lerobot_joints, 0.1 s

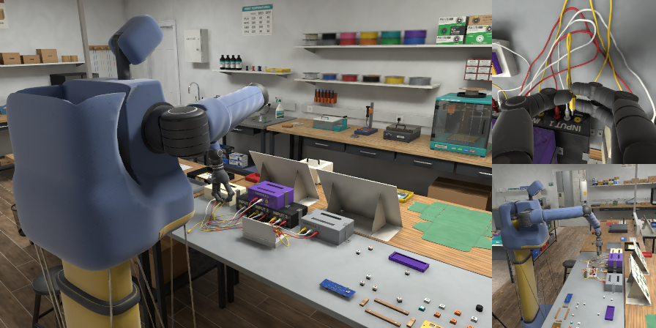R joints 96 -10 -126 77 -66 12 96, 741 174 98, 1 -19 -98, 15 97 -19, 0, tips 0 -15 159, 15 4 160, -15 12 160. Torso joints 903. Base. Camera -710 -1027 890, 77 56 -30, 59 -81 -1
{"j1.pos": 95.6, "j2.pos": -10.4, "j3.pos": -125.9, "j4.pos": 77.0, "j5.pos": -66.4, "j6.pos": 11.7, "j7.pos": 95.7, "grip.pos": 0, "thumb_x.pos": 0.0, "thumb_y.pos": -14.8, "thumb_z.pos": 159.1, "index_x.pos": 15.2, "index_y.pos": 4.3, "index_z.pos": 159.8, "middle_x.pos": -15.2, "middle_y.pos": 11.9, "middle_z.pos": 160.3, "t1.pos": 903.4, "forward.pos": 0.0, "left.pos": 0.0, "turn_left.pos": 0.0}

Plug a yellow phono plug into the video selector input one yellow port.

{"j1.pos": 92.6, "j2.pos": -10.7, "j3.pos": -126.7, "j4.pos": 72.5, "j5.pos": -66.5, "j6.pos": 10.6, "j7.pos": 92.5, "grip.pos": 0, "thumb_x.pos": 0.0, "thumb_y.pos": -11.5, "thumb_z.pos": 157.3, "index_x.pos": 15.2, "index_y.pos": 1.8, "index_z.pos": 158.4, "middle_x.pos": -15.2, "middle_y.pos": 9.2, "middle_z.pos": 159.1, "t1.pos": 903.0, "forward.pos": 0.0, "left.pos": 0.0, "turn_left.pos": 0.0}
